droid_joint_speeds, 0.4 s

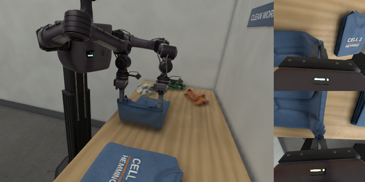R joints 105 7 -107 114 -71 8 164, 332 26 988, 0 -1 -100, 54 -84 1, 8. L joints 83 40 -85 94 -75 -3 166, 530 115 990, 12 -24 -96, 37 -89 26, 7. Torso joints 790. Base. Camera 945 -587 1372, -59 72 -36, 75 65 7

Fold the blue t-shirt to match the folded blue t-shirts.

[0.00, 0.01, 0.00, 0.01, 0.00, 0.00, 0.00, 0.95, 0.00, 0.00, 0.00, 0.00, 0.00, 0.00, 0.00, 0.96, 0.000, 0.000, 0.000, 0.000]
